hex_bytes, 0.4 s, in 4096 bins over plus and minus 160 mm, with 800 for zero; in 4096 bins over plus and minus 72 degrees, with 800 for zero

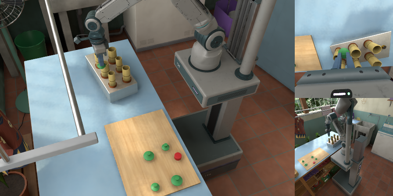R -221 884 1042, 1 100 0, -34 1 94, 14. Base. Camera 1896, 0 74 67, 100 0 0

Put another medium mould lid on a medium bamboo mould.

7A6CE67CD8048017FFFFF800800800
